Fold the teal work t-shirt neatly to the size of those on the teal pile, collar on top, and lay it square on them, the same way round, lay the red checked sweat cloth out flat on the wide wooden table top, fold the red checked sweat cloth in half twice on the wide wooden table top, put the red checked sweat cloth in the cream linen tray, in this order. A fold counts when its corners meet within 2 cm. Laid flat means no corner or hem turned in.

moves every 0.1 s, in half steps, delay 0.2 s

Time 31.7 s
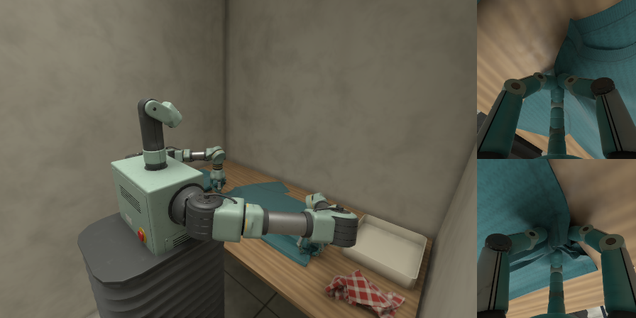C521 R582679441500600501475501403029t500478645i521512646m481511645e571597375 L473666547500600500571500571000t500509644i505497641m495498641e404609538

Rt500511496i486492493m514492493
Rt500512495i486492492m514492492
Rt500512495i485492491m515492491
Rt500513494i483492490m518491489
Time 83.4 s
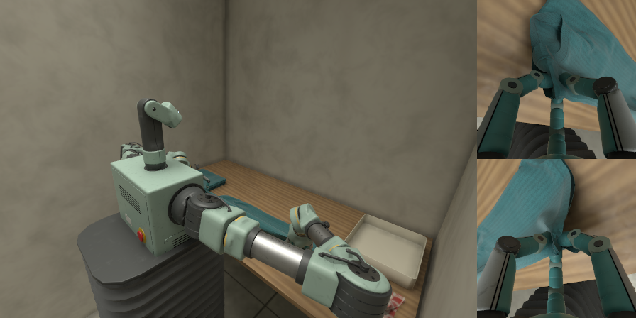C521 R562652421516584552472555421003t500489644i508503643m492504643e556592321 L458654523552584517579445529004t500512644i508495642m492496643e358600527

R472550471503500503500 L474544472497500497500
R472550471503500503500 L474544472
R475546474503500503500 L475542474497502497500
R477540475 L477538478
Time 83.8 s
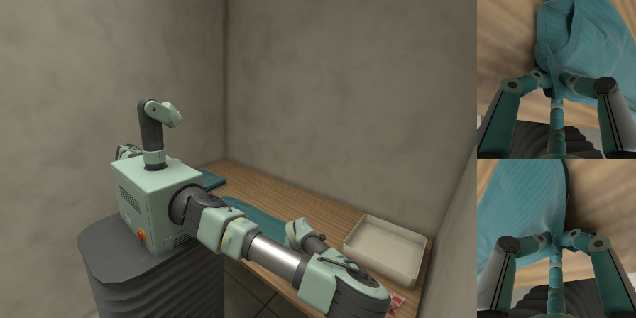C521 R558661417514583553471555422003t500489644i508503643m492504643e553593318 L453662519553583515578445530004t500512644i508495642m492496643e354601525

R481534480503500503500 L479532481497500497500
R482528481 L482526484
R486522485 L486520485
R489516488 L490514490499500499500
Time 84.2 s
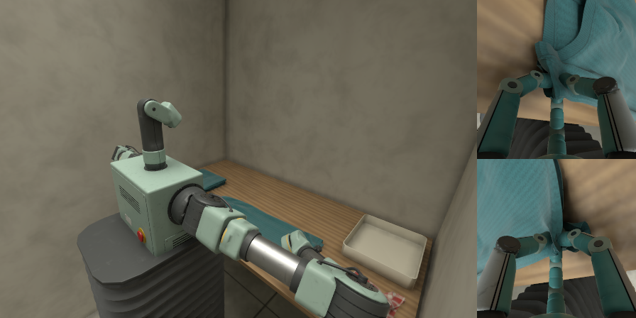C521 R554669413513583555470556423003t500489644i508503643m492504643e552594316 L450669515555583514577444530004t500512644i508495642m492496643e352602523

L493508493
R496502496
hold
hold
